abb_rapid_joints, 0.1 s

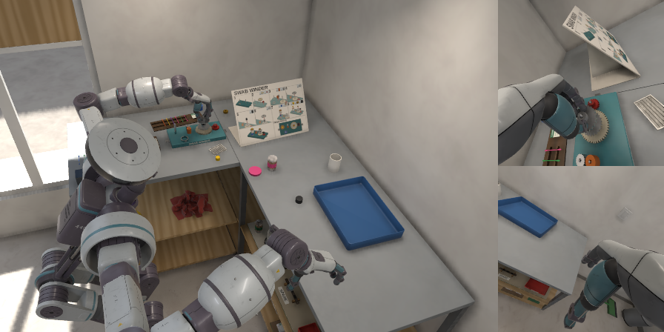R joints 36 109 19 108 99 -67 26, 661 -496 315, 0 0 -100, 100 0 0, 119, tips 21 -14 152, 30 130 154, 6 130 155. L joints 129 106 -84 109 73 -65 32, 554 722 113, 0 -1 -100, -90 -44 0, 17, tips 21 -39 153, 34 -78 154, 8 -75 154. Torso joints 269. Base. Camera 239 -1111 1387, 23 72 -66, 96 -27 4
T_ROB_R: MoveAbsJ [35.8,108.7,19.4,108.2,98.6,-66.8,25.6], vmax, fine, tool0;
T_ROB_R: g_MoveTo 119.0;
T_ROB_R: Set_thumb [21.3,-13.6,151.9];
T_ROB_R: Set_index [29.9,129.6,153.6];
T_ROB_R: Set_middle [5.8,130.3,154.5];
T_ROB_L: MoveAbsJ [128.9,106.4,-84.5,109.5,73.4,-65.1,32.3], vmax, fine, tool0;
T_ROB_L: g_MoveTo 17.1;
T_ROB_L: Set_thumb [21.3,-39.4,152.7];
T_ROB_L: Set_index [33.5,-78.5,154.1];
T_ROB_L: Set_middle [8.5,-75.4,154.3];
Set_torso [269.4];
Set_base [0.0,0.0,0.0];

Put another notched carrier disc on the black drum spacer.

T_ROB_R: Set_thumb [21.2,-13.5,151.9];
T_ROB_L: MoveAbsJ [128.9,106.4,-84.5,109.4,73.5,-65.1,32.3], vmax, fine, tool0;
T_ROB_L: g_MoveTo 21.2;
T_ROB_L: Set_thumb [21.3,-37.5,152.7];
T_ROB_L: Set_index [33.6,-80.4,154.0];
T_ROB_L: Set_middle [8.5,-77.4,154.3];
Set_base [-0.2,-0.2,0.0];
